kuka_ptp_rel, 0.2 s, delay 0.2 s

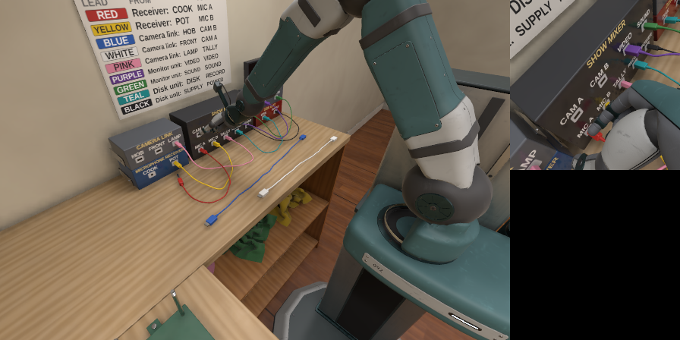R joints 93 30 111 -9 91, 55 -636 146, 56 -63 -53, -82 -38 -42, 16, tips 15 25 124, 16 69 126, 6 43 74. Torso joints 650. Base. Camera 479 -41 540, -59 -52 -62, -66 75 0

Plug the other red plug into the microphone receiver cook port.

PTP_REL {A1 -1.33, A2 -0.03, A3 -1.09, A4 0.13, A5 -15.80}
GRIP(15.9)
